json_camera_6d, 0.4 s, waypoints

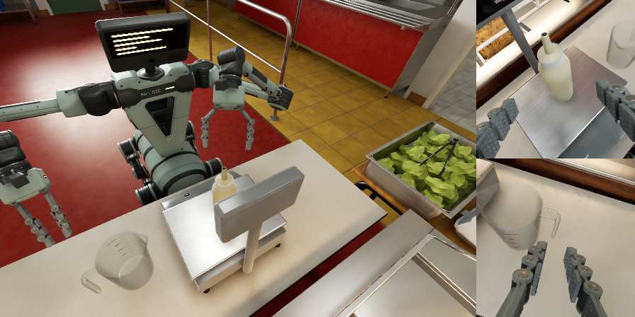R -443 184 561, 43 89 16, -78 45 -43, 26. L -30 -32 626, -5 100 -2, -100 -5 0, 102. Camera 1460, 4 -69 -72
{"right": {"position": [-0.443, 0.184, 0.561], "rotation": [0.461, -0.059, -0.886, -0.778, 0.454, -0.435], "gripper": 0.026}, "left": {"position": [-0.030, -0.032, 0.626], "rotation": [-0.002, -0.021, -1.000, -0.999, -0.047, 0.003], "gripper": 0.102}}

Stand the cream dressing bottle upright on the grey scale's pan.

{"right": {"position": [-0.443, 0.184, 0.561], "rotation": [0.461, -0.059, -0.885, -0.778, 0.453, -0.435], "gripper": 0.026}, "left": {"position": [-0.029, -0.045, 0.626], "rotation": [-0.002, -0.014, -1.000, -0.999, -0.048, 0.003], "gripper": 0.102}}
